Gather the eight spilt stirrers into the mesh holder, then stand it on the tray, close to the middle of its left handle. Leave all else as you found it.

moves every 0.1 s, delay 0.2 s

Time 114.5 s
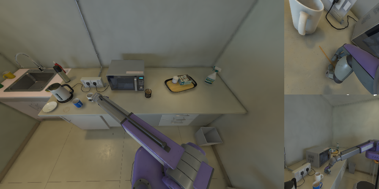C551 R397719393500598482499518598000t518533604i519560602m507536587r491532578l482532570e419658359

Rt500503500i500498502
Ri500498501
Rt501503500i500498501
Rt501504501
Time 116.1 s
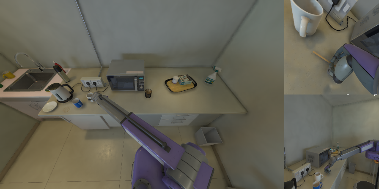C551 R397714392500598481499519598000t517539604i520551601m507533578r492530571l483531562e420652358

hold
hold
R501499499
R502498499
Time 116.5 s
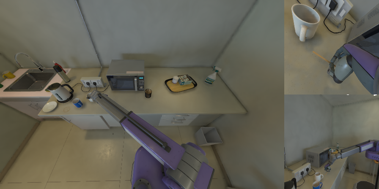C551 R397710392500598481499519598000t517539604i520551601m507533575r492529568l483530560e420650358

R507496500502499500500
R515493502504497498500
R529488504508495496500
R541483506511493494500
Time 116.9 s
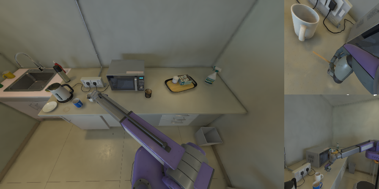C551 R399709392501598483498518598000t517539604i520551601m507533575r492530568l483530560e421650358

R551480505514491491500
R555479505514491490500
R557478504514491489500
R558479504514491488500
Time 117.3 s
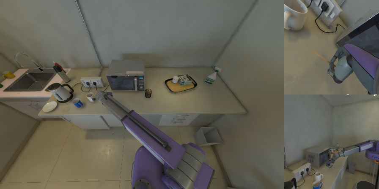C551 R418701395513599501487501599000t517539604i520551601m507533575r492530568l483530560e437646351

R557480504514491487500
R557480504513491487500
R557480505512492486500
R557481505512492485500
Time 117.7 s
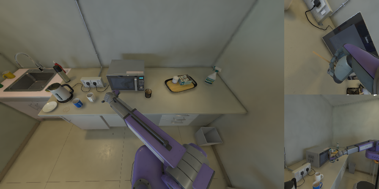C551 R439694398526595519476487596000t517539604i520551601m507533575r492530568l483530560e451644345

R557482506511493485500
R557483507510493484500
R557483508510494484500
R557484509509494483500
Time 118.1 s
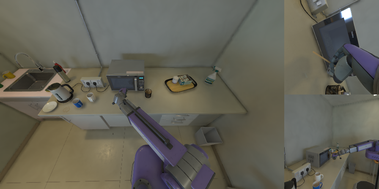C551 R465686401543582539460479589000t517539604i520551601m507533575r492530568l483530560e473643339

R557485511508495483500
R557486513507496482500
R557487515507497482500
R557488518506497481500t500506496i500499500r500500498
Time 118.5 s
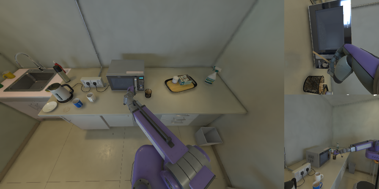C551 R488679406556565551449480583000t517539604i520551601m507533575r492530568l483530560e489643338

R555491522505497481500
R553493525504498480500
R549498529503498481500
R541504531502498482500
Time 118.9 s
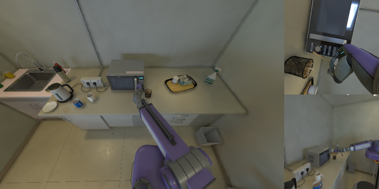C551 R507675414567548557441487580000t517539604i520552602m507533575r492529568l483530560e500644341

R529512526502498486500
R516519517501498490500
R505525506
R499528498
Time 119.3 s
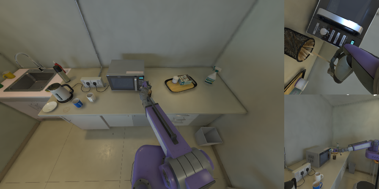C551 R523678425574529560437500578000t517540604i520553602m507533575r492529568l483530560e511652352

R496529494
R496525493
R497519495
R498512496
